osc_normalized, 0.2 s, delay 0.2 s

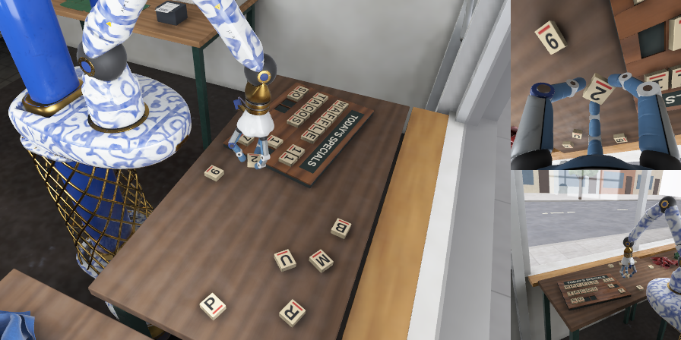R 424 75 74, -3 -10 -99, 88 46 -7, 41, tips 0 -25 145, 28 13 146, -27 13 146. Base. Camera 768 -626 777, -31 65 -69, 90 44 0

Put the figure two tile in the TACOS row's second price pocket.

[-0.018, 0.205, -0.019, -0.008, -0.004, 0.471, 0.63, 0.000, 0.000, 0.000, 0.000, 0.000, 0.000, 0.000, 0.000, 0.000, 0.000, 0.000, 0.000]
